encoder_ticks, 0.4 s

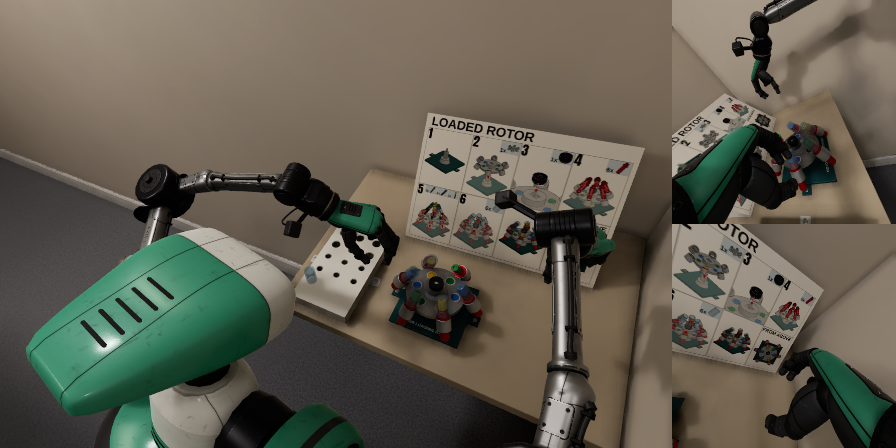R joints -10 126 43 88 99 -66 37, 647 -354 147, 0 0 -100, 98 -19 0, 59, tips 15 10 124, 24 83 126, 6 84 125, -10 40 66, -21 39 59. L joints 127 41 -82 113 101 -50 18, 495 -57 124, 1 -28 -96, -48 84 -25, 27, tips 15 -26 124, 24 -68 126, 6 -68 126, -10 -40 66, -21 -39 60. Torso joints 79. Base. Camera 85 -391 806, 47 49 -73, 62 -78 -12
1939,3485,2540,3045,3173,1299,2464,59,15,10,124,24,83,126,6,84,125,-10,40,66,-21,39,59,3496,2518,1114,3337,3195,1475,2255,27,15,-26,124,24,-68,126,6,-68,126,-10,-40,66,-21,-39,60,79,0,0,2048

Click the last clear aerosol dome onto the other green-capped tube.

1936,3485,2538,3047,3171,1301,2466,59,15,10,124,24,83,126,6,83,126,-10,40,66,-21,39,59,3483,2676,1155,3434,3296,1348,2104,27,15,-25,124,24,-68,126,6,-67,126,-10,-40,66,-21,-39,60,80,0,0,2048
